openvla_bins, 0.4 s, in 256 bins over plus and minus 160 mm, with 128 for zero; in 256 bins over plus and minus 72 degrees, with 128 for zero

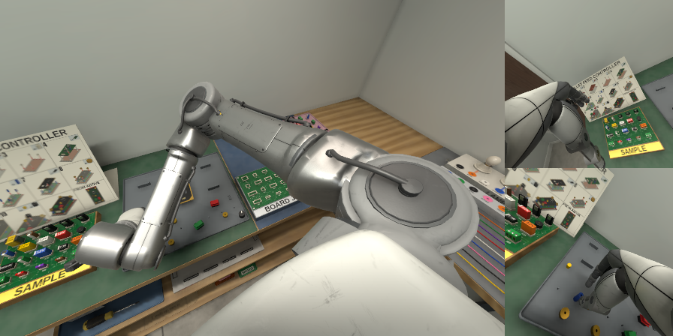R -343 207 580, -2 64 77, -37 -72 59, 10, tips 15 32 135, 17 69 135, 7 47 80, -11 43 71. L -598 62 234, 0 66 75, 63 58 -51, 104, tips 9 10 133, 25 -112 135, 6 -113 135, -11 -113 131. Base. Head -39 48. Camera 636, 0 -66 -75

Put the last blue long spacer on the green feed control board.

129 134 136 128 128 128 24 128 128 128 128 128 128 128 128 128 128 128 128 128 128 128 128 128 128 255 128 128 128 128 128 128 128 128 128 128 128 128 128 128 128 128 128
